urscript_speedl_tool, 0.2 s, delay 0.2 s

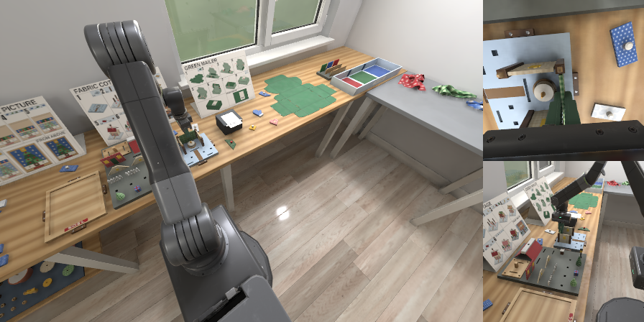R -287 640 656, 0 100 0, -55 0 84, 4. Base. Camera 706, 0 80 60, 100 0 0

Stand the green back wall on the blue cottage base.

speedl(in_tool([0.000, 0.000, 0.000, 0.00, 0.00, 0.00]), a=5)
rq_move(220)
set_base([0.000, 0.000, 0.00])
